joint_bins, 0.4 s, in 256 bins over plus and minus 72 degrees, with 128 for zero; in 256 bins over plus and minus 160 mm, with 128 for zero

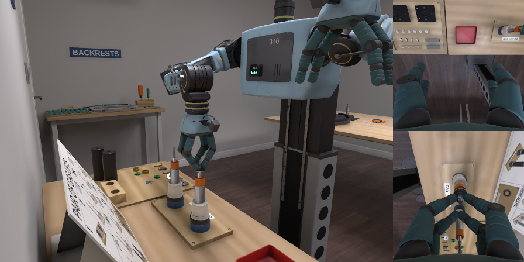R joints 69 5 -82 86 68 -94 78, 416 60 186, 0 0 -100, 100 1 0, 8, tips 18 -9 131, 19 16 131, -19 6 130, -19 -5 130. L joints -37 87 67 126 106 -115 127, 321 372 412, 0 0 -100, 0 -100 0, 112, tips 19 66 131, 19 -66 131, -19 -66 131, -19 66 131. Torso joints 775. Base. Camera 758 632 416, -50 -84 -21, -86 51 0

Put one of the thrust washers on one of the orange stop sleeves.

129 128 126 128 129 130 129 0 128 126 129 128 130 129 128 130 130 128 126 130 128 128 128 128 128 128 128 255 128 128 128 128 128 128 128 128 128 128 128 128 128 128 128 128
